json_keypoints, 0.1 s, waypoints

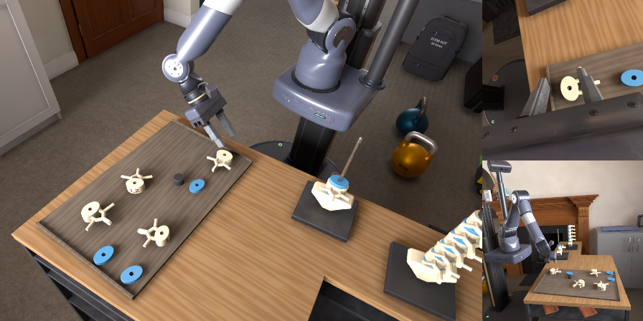R 447 -71 102, -8 68 -73, 99 11 0, 45. Base. Camera 988 310 716, -59 -35 -73, -59 80 9
{"arm": {"points": [456.1, -152.6, 190.1, 414.8, -75.0, 102.2, 479.0, -67.7, 102.3]}, "base": [0.0, 0.0, 0.000]}

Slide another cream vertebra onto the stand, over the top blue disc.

{"arm": {"points": [457.1, -152.9, 183.9, 415.7, -75.9, 95.5, 479.8, -68.4, 95.6]}, "base": [-0.5, 0.4, 0.000]}
